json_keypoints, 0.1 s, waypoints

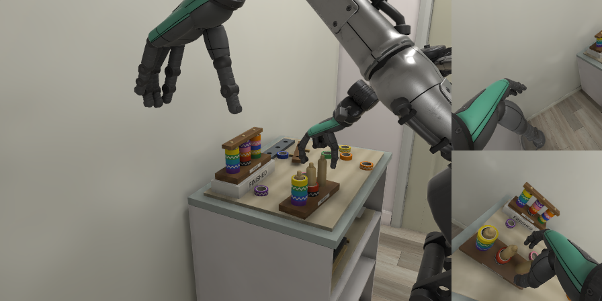R 435 -122 119, 0 0 -100, 100 -5 0, 68, tips 15 4 124, 24 88 125, 7 87 125, -10 40 61, -22 40 56. L 406 437 422, 0 0 -100, -100 0 0, 96, tips 15 12 123, 21 -106 124, 4 -106 125, -13 -107 122, -28 -104 102. Base. Camera 105 811 532, 53 -77 -36, -83 -55 -5
{"right": {"points": [434.5, -122.3, 239.4, 390.6, -120.5, 119.4, 478.7, -124.5, 119.5], "thumb": [14.8, 4.2, 124.3], "index": [24.4, 87.7, 124.9], "middle": [6.8, 87.2, 125.0], "ring": [-10.2, 40.3, 61.2], "little": [-21.6, 39.7, 56.0]}, "left": {"points": [405.6, 437.6, 541.5, 347.8, 437.3, 421.4, 463.8, 437.2, 421.6], "thumb": [15.1, 12.0, 123.1], "index": [21.1, -105.7, 124.2], "middle": [4.0, -106.2, 125.3], "ring": [-12.5, -106.9, 121.5], "little": [-28.1, -104.4, 102.2]}, "base": [0.0, 0.0, 0.000]}

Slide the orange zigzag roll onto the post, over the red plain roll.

{"right": {"points": [408.3, -214.6, 222.8, 363.6, -212.8, 102.9, 452.8, -216.8, 102.8], "thumb": [14.8, 5.1, 124.2], "index": [24.3, 88.2, 124.8], "middle": [6.8, 87.7, 124.9], "ring": [-9.4, 38.8, 63.6], "little": [-21.5, 39.0, 59.8]}, "left": {"points": [405.3, 436.7, 542.0, 347.4, 436.7, 422.0, 463.4, 436.7, 422.1]}, "base": [-0.1, 0.4, 0.000]}
